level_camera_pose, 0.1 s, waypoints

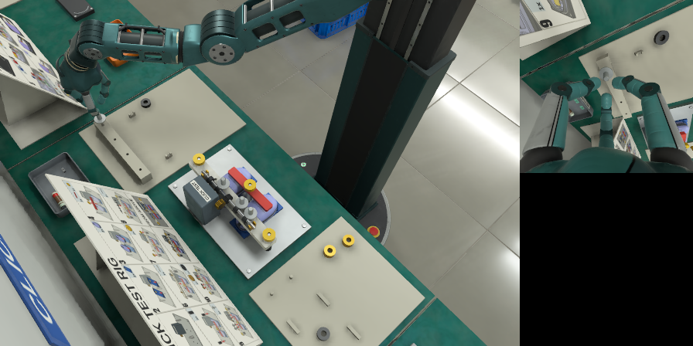R -390 931 738, 0 100 0, 98 0 -21, 21, tips 0 -19 152, 17 10 152, -16 10 152. Base. Camera 1051, 3 86 50, 100 -3 0
R403733435500600500598500479021t500500500i500500500m500500500 B500500500

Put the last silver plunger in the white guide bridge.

R403740434500600500598500480021m501500500
